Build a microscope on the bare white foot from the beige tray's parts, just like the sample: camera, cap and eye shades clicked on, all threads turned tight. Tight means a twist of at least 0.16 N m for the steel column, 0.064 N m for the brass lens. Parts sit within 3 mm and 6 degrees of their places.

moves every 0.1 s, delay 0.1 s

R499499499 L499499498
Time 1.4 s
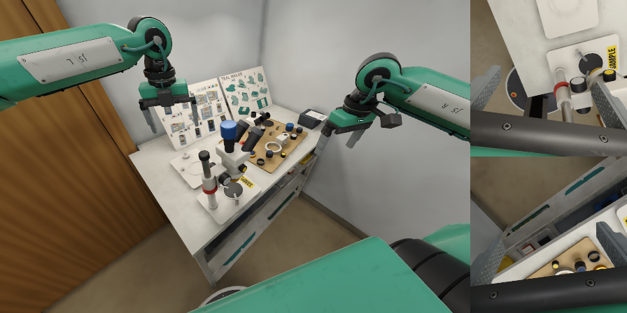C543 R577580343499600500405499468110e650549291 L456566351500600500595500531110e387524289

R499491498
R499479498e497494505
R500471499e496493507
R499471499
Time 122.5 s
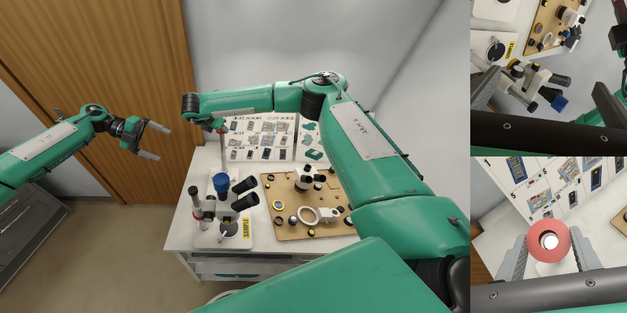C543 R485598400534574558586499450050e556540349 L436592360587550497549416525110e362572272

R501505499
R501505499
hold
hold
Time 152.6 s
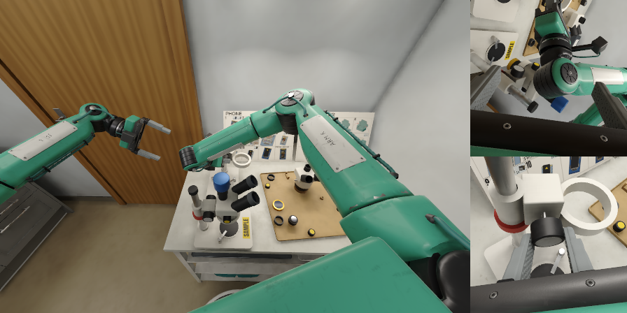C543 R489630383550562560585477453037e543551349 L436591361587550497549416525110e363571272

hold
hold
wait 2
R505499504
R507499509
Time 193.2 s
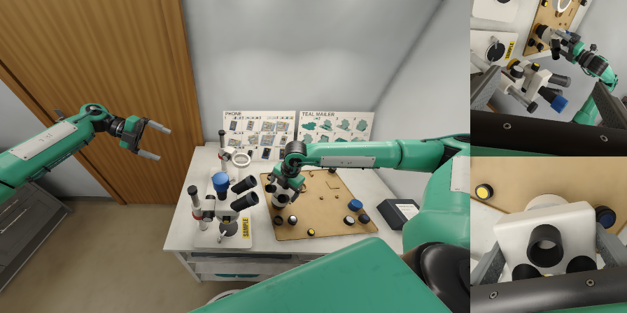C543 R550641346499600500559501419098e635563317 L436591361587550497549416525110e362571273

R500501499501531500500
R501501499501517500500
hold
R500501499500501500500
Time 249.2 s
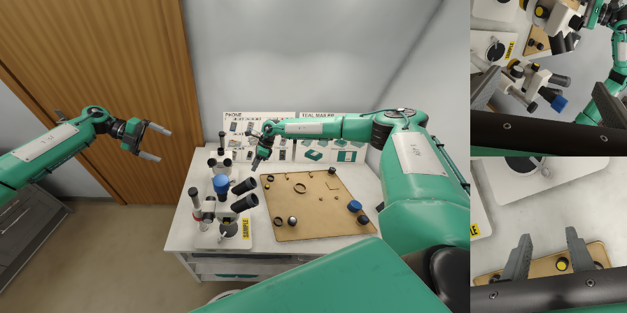C543 R522642382470594481512523597041e608559339 L436593361587550497549416525110e362572272

R515508492506493484500e487486506
R516508492506493484500
R515507492506493484500
R515507492505493483500
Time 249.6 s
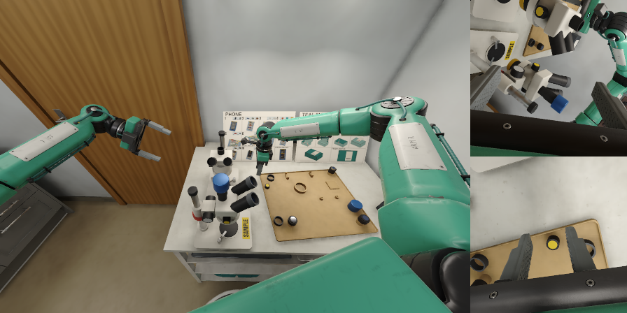C543 R529645378495599489506512599041e605552340 L436592361587550497549416525110e362572272

R514507492505493483500
R515507492505493484500e485500507
R515509492505493484500e489509506
R516512492504494484500e489515506
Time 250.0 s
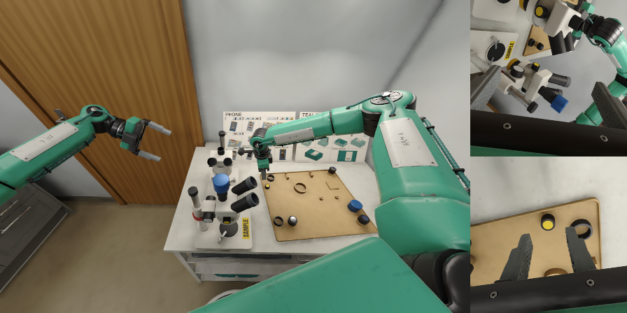C543 R536649376519598497497503600041e599550343 L436593361587550497549416525110e362572272

R513520494503495488500e491520505
R510524497502497493500e493521504
R506517499
hold
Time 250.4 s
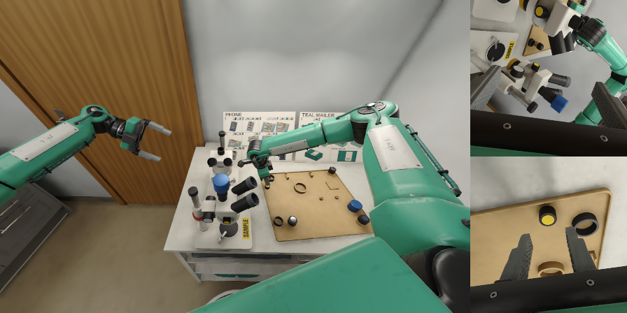C543 R540658374534594503491500600041e596557344 L436593361587550497549416525110e362572272

hold
hold
hold
hold
R504512499
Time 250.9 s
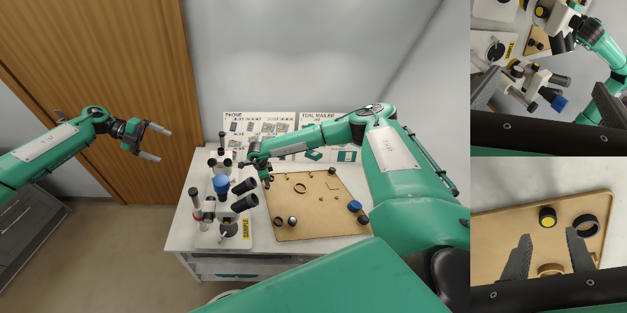C543 R541659374534594503491500600041e596558344 L436593361587550497549416525110e362572272

R507524499
R507526499
R505520499
R502511499
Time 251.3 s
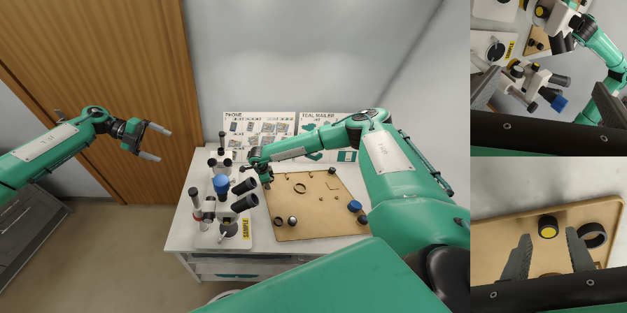C543 R543667374534594503492500600041e596563345 L436593361587550497549416525110e362572272

hold
hold
R500499498500500500472
hold
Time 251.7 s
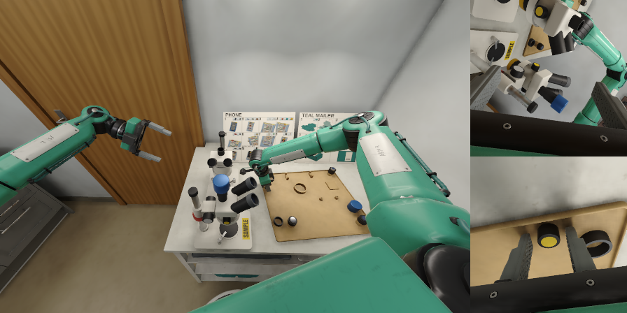C543 R543670374534594503491500600041e595564345 L436593361587550497549416525110e362572272

hold
hold
hold
hold
R500485499
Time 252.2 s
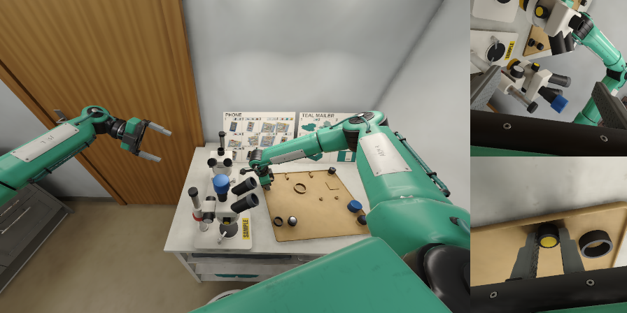C543 R543670374534594503492500600025e595564345 L436593361587550497549416525110e362572272

R498473499500500503500
R493471500501500509500
R490478499500500515500
R488483499500500518500e523495489 Le502500503
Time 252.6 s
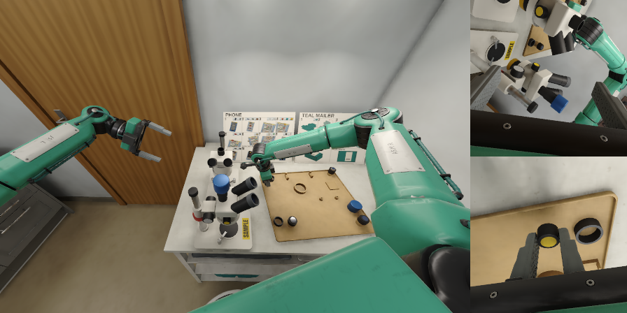C543 R541661374525597503491499600025e600560343 L436593361587550497549416525110e362572272

R487486499500501519500
R485487498500501519500
R485487498500500519500
R486487499500500519500
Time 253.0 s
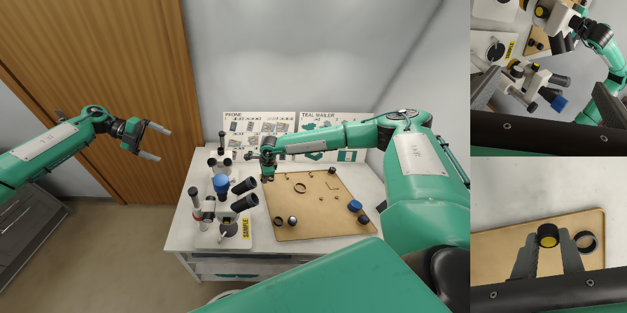C543 R535654374498600503493497600025e611559337 L436593361587550497549416525110e362571272

R486487499500500519500
R486487498500500519500
R486486498500500519500
R486485498500501519500
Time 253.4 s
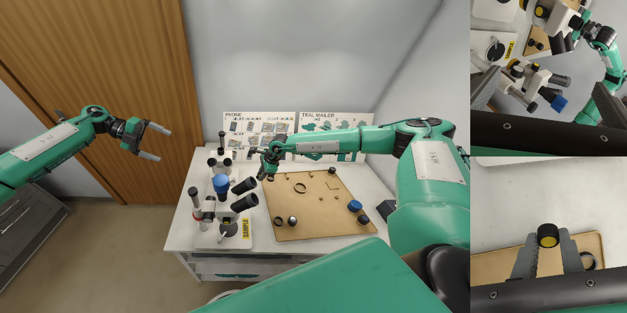C543 R529649374470596502494496600025e620561331 L436593361587550497549416525110e362571272

R486485498499501519500
R486485498499500519500
R487485499500500519500
R487485499500500519500
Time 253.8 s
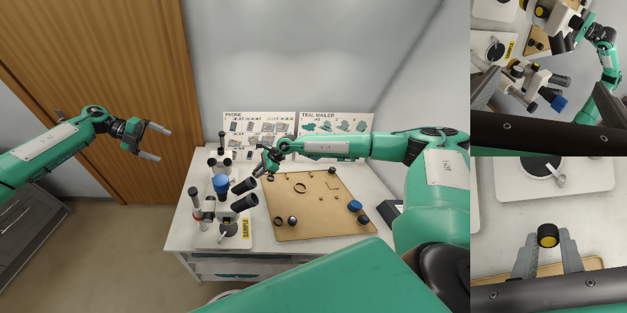C543 R523643373445584501495496600025e626565326 L436593361587550497549416525110e362571272

R487485498500500518500
R487484498499500519500
R487484498499500519500
R487484498500500519500
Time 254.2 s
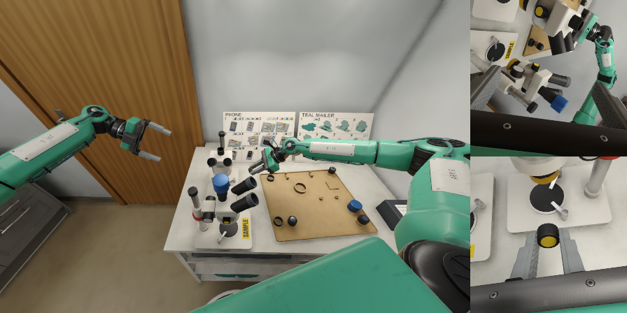C543 R517636373424565501497496600025e630570321 L436593361587550497549416525110e362571272

R487483497500500519500
R485483498499500519500
R482484498499500517500e495519500
R476488498500500512500e490516506
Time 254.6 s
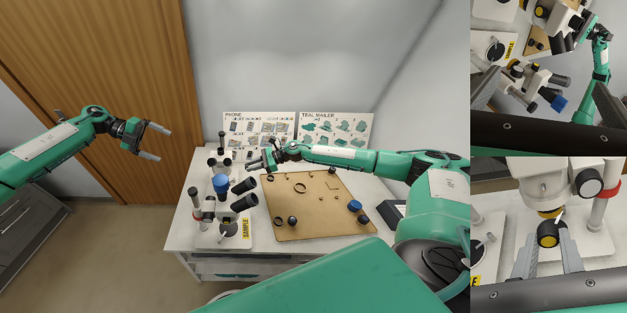C543 R511630373410543500498496600025e632578318 L436593361587550497549416525110e362571272

R474493499500500507500e486512511
R481496499
hold
hold
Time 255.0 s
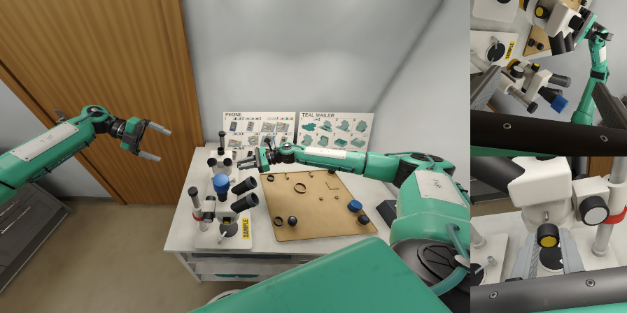C543 R503627373406534500498497600025e628582320 L436593361587550497549416525110e362571272

hold
R496498498500500501500
R492496499500500502500
R492497499
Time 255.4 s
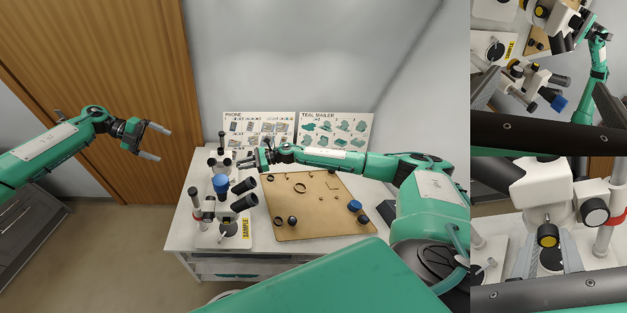C543 R502627373406533500499497600025e628583321 L436593361587550497549416525110e362571272

R495498499
R496499499
R496499499
R496499499
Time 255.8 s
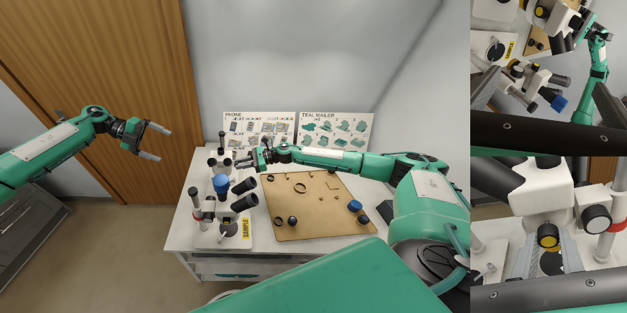C543 R500626373405533500499497600025e626584322 L436593361587550497549416525110e362571272

R496499499
R497499499
hold
hold
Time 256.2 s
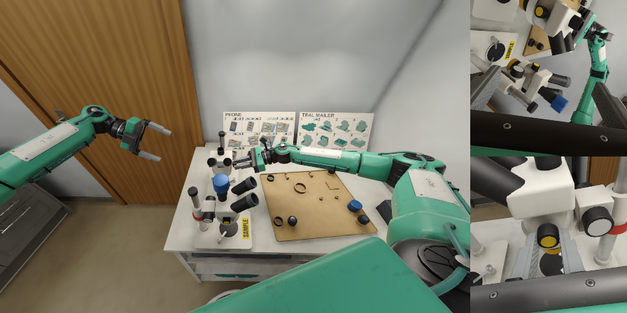C543 R499627373406533500498497600025e626584323 L436593361587550497549416525110e362571272

R494498499
R489498498
R491498499
hold
hold
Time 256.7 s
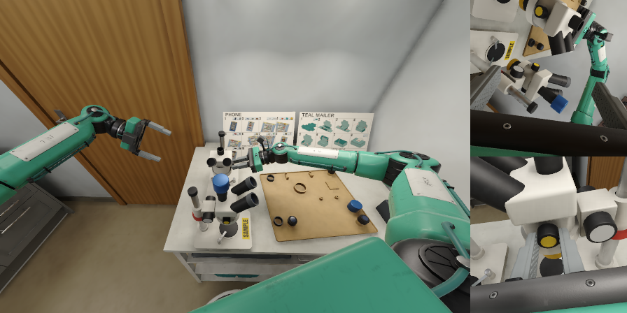C543 R496627373406533500498497600025e624584324 L436593361587550497549416525110e362571272

hold
R499499498501500500516
hold
R500499498
